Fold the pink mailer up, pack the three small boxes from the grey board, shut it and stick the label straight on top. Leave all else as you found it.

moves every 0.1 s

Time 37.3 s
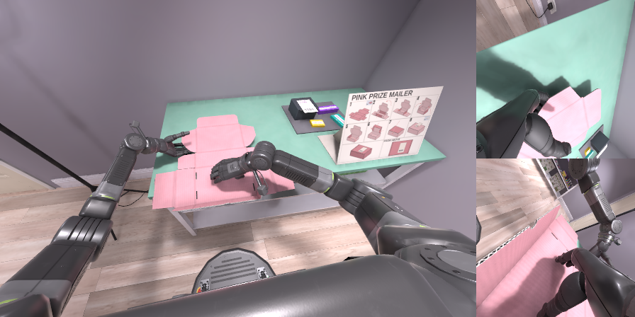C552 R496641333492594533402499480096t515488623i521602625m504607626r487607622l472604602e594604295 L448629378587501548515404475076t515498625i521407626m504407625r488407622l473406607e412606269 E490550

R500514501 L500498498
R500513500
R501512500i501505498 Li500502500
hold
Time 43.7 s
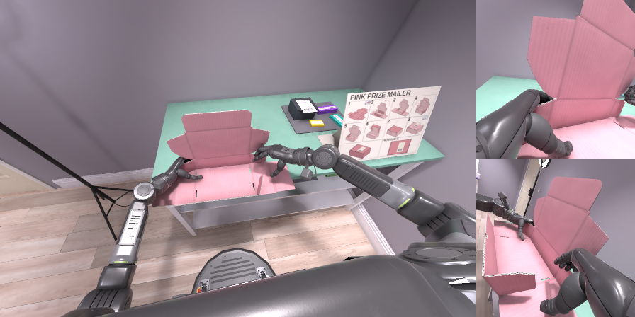C551 R532628341456590503430464562076t515503625i521594627m504593625r488593622l472594608e625591273 L463639347580551530510538408074t518497625i521408626m504408626r488407622l473405607e427629235 E490550

R520505505486522515500t500501499i500497498m500496500r500497500l500498501 Lt475509494
R521505504485522514500t500502500i500505499m500499500 Lt476509494
R521505504485522514500t500512500i500500501m500495500r500497500l500498501 Lt477509494
R520505507485522514500t500501500i500496500m500498500 Lt478509494
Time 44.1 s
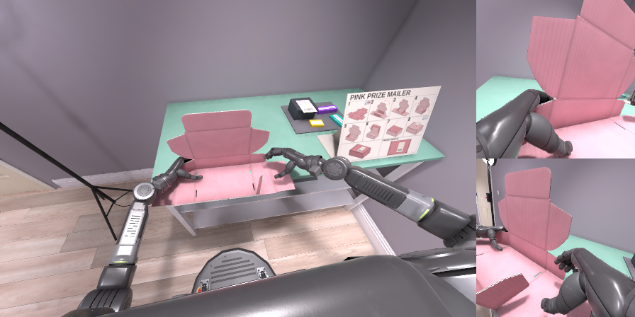C551 R540629342440580502458467585072t515506625i521596626m504590625r488590622l472592608e630587265 L463639347580551530510538408074t519497624i521408626m504408626r488407622l473405607e427629235 E490550

R518507512486521514500t500499500i500497500m500498500 Lt479509495
R511510527489516511500i500499499 Lt480510495
R502514541493510507500i500498500 Lt481511495
R492515546496505504500i500497500 Lt482511495
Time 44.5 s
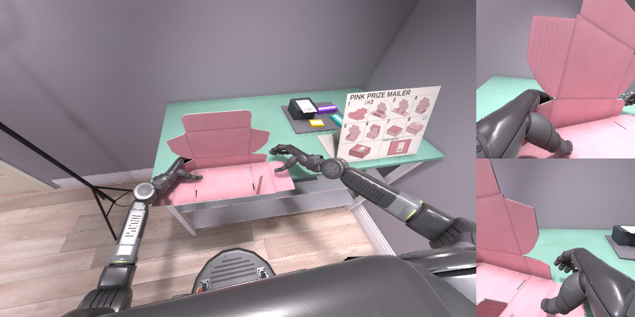C551 R544633352428570505484477596069t515506625i521591626m504588625r488589622l472591609e627592265 L463640347580552530510539408074t519497624i521408626m504408626r488407622l473405607e427629235 E490550

R484513539499500502500t500503500i500499500m500499500 Lt483511496
R478508518500496503500t500508500i500498500m500497500 Lt485511496
R478504496500494504500t500499500i500501500m499500500 Lt486511496
R488502481500494505500t500497500i500499500m500501500 Lt487511496
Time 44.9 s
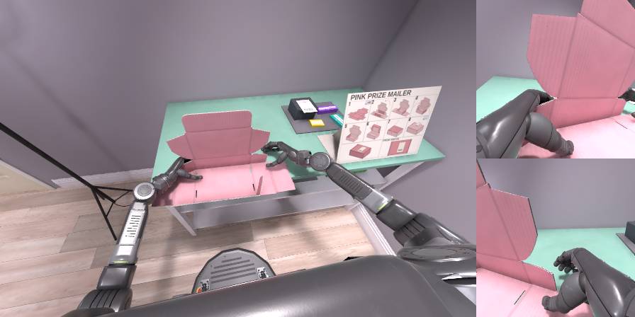C551 R536637358424565500481477595064t515509625i521589626m504587625r488589622l472591609e618602270 L463640347580552530510539408075t522498623i521408626m504408626r488407622l473405607e428629234 E490550

R498501475501494505500 Lt488511497
R502501475500495504500 Lt489512497
R500501476500495504500
R496501477500494505500
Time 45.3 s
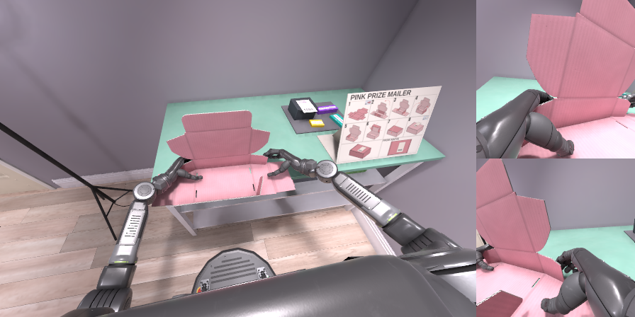C551 R536636348421561496476475594068t515506625i521589626m504588625r488589622l472591609e619604262 L463640347579553530509539408075t522498623i521408626m504408626r488407622l473405607e427629234 E490550

R492502478499494505500
R493501486499496503500
Ri501497500
hold
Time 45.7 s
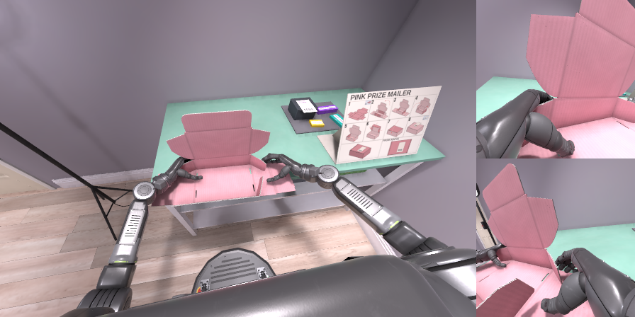C551 R535637341418557491472474593068t515506625i520589625m504588625r488589622l472591609e618606257 L463640347579553530509539408075t523498623i521408626m504408626r488407622l473405607e427629234 E490550

Ri502497500
Ri502497500
hold
R493500496500498501500i501497500
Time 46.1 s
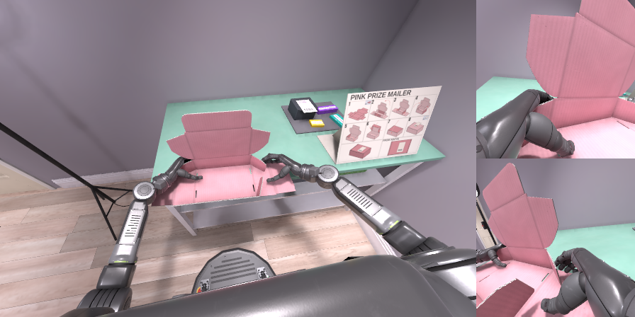C551 R534637341418557491472475593067t515506625i521588625m504588625r488589622l472591609e618606257 L463640347579553530509539408075t523498623i521408626m504408626r488407622l473405607e427629234 E490550

R483500487499495503500
R473499483499495502500
R465498485500498498500
R463497491500501496500
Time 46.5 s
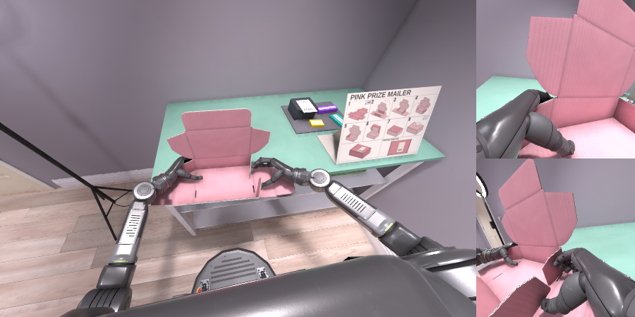C551 R524636335418556488469475592066t515506625i521586625m504588625r488589622l472591609e617607258 L463640347580552529509538408075t524498623i521408626m504408626r488407622l473405607e427629235 E490550

R467496498500504497500 Lt488511497
R471496503500505498500t500500499i500501500
R474497504501508499500e479521495
R477498505501512499500i499502500
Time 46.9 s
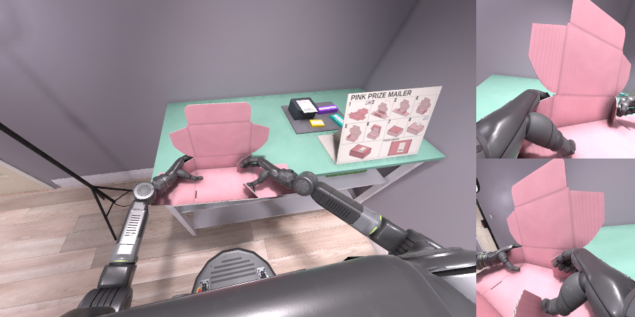C551 R513635335419558494475475593066t515506624i522586625m504587625r488589622l472591609e615608262 L463641347581551529509538408075t525498623i521408626m504408626r488407622l473405607e428629234 E490550

R481500506500516499500
R481501511500519500500m500501500
R479502517500522500500i500501500
R483502516499519500500m500502500
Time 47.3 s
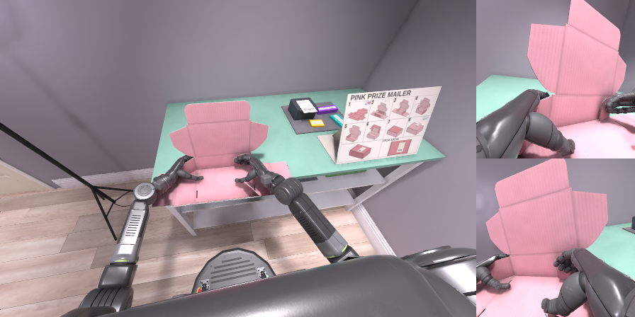C551 R504634341421558518503474597066t515506624i521588625m504586625r488589622l472591609e588627247 L464641347581551529509538408074t524497623i521408626m504408626r488407622l473405607e428629235 E490550

R492502509t501499501
R504498500499498499500
R516489491499486500500m500503500
R521475487499484503500m500503500
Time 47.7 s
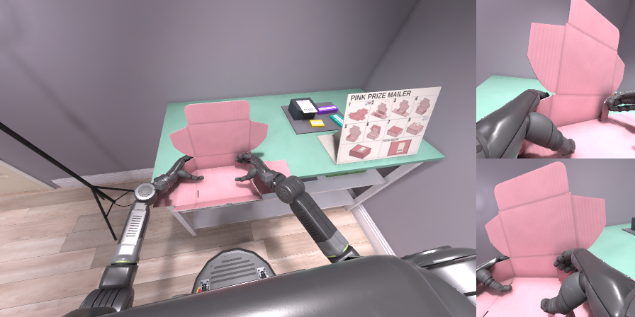C551 R507631339420558512497475597068t516505625i521588625m504588625r488589622l472591609e589627247 L464641347581551530510539408074t525497623i521408626m504408626r488407622l473405607e429629234 E490550

R519462489497491507500
R520458492496498509500t499501500i500498500m500499500
R529467490494501509500t500506500i500496500m500497500
R541483488494502509500t500511500i500494501m500495500
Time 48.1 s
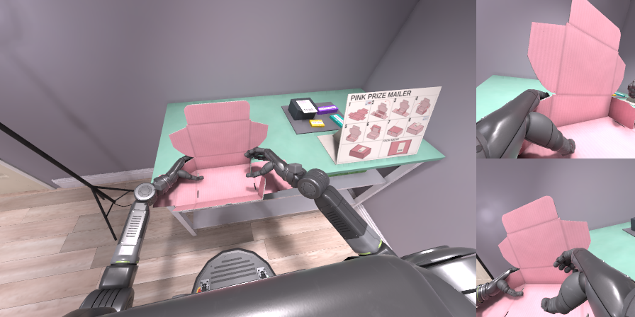C551 R515617334414550507496480598066t515507625i521586625m504588625r488589622l472591609e605619248 L464641347581551530510539408074t525497623i521408626m504408626r488407622l473405607e429629234 E490550

R549495487494501508500t500499499i500502500m501500500
R546502488495501507500m500501500
R536504491496501506500m500502500
R528505492497501505500e532457494
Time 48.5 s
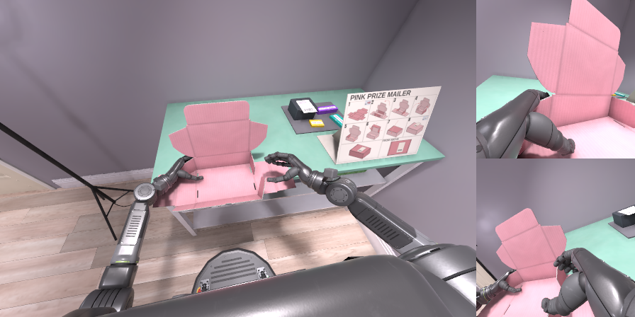C551 R534616329409540505500487599067t515506624i521588625m504588625r488589622l472591609e625600242 L463641347581551530510539408074t525497623i521408626m504408626r488407622l473405607e428629234 E490550

R525505493496501504500e514479484
R529511488496502506500e486512457
R533519479496503510500
R535527472496504512500t500499500i500501500m500501500r500501500
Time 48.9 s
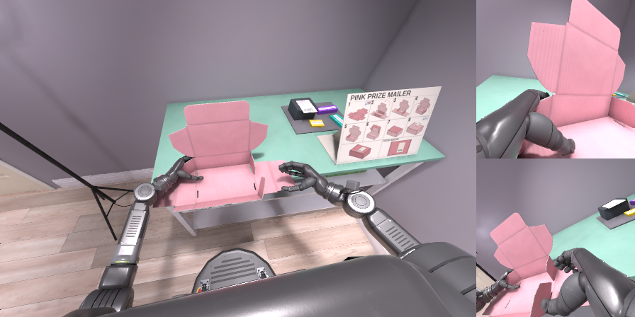C551 R548622322405531507505493600067t515506624i521588625m504588625r488589622l472591609e622601226 L463641347581551530510539408074t525497623i521408626m504408626r488407622l473405607e428629234 E490550

R533532469496504513500i500499500m500501500r500500499
R528537472497505515500t500498500i500501500m500501500r500501500l500501500
R524542477498506517500t500500501i500500501r499500500l501500500
R518549485500507519500t500498500i500502500m500502500r500502500l500502499
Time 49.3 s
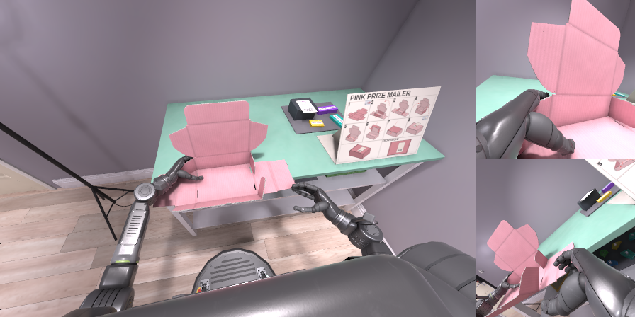C551 R559635312402513513513498599069t515504624i521589626m504589625r487589622l472591609e601611208 L464641347581551530510539408074t525497623i521408626m504408626r488407622l473405607e429629235 E490550

R510553494502509521500t500499500i500501500m500501500r500501500l500501500
R499547506503508519500t500498500i500502500m500502500r500502500l500503499
R491536516503506514500t500499500i500501500m500501500r500501500l500502499e471524528
R487521524501503508500t500498500i500502500m500502500r500502500l500502499
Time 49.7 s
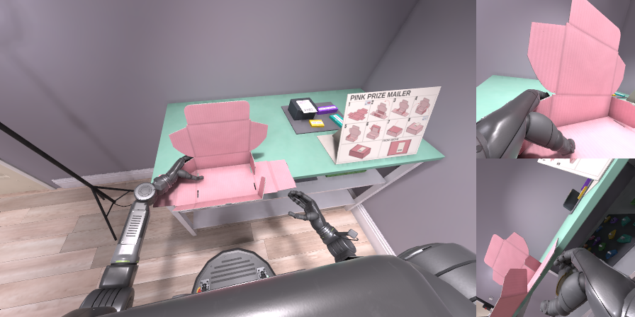C551 R559654314404484524525499597073t515503624i521591626m504591625r487591622l473592608e583624215 L464641347581551530510539408074t525497623i521408626m504408626r488407622l473405607e429629235 E490550

R484508528500501503500
R487500522
R494499510
hold
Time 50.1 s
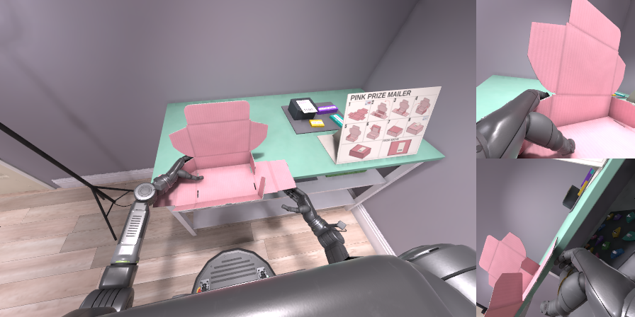C551 R555654321405482524525500597075t515502624i521592626m504592625r487592622l473594607e580627221 L464641347581551530510539408074t525497623i521408626m504408626r488407622l473405607e429629234 E490550

R500500501
hold
hold
R505487501505496496500t500499500i500501500m500501500r500501500 L504512499501501500500
R509473501511492492500t500498500i500503500m500503500r500503500l500501500
